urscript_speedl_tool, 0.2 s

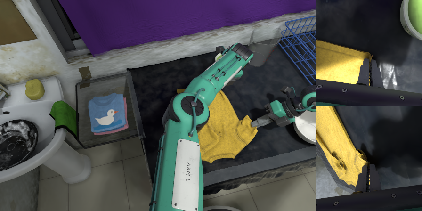R 337 758 371, -66 75 -6, 75 66 -5, 3. L 225 767 569, -16 98 10, 97 13 23, 3. Base. Camera 1536, -5 85 53, 100 6 0

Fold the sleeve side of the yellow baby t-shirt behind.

speedl(in_tool([-0.006, -0.052, -0.032, -0.28, 0.04, -0.11]), a=5) # right
rq_move(252) # right
speedl(in_tool([0.005, -0.011, -0.020, -0.15, -0.04, -0.01]), a=5) # left
rq_move(253) # left
set_base([0.000, 0.000, 0.00])
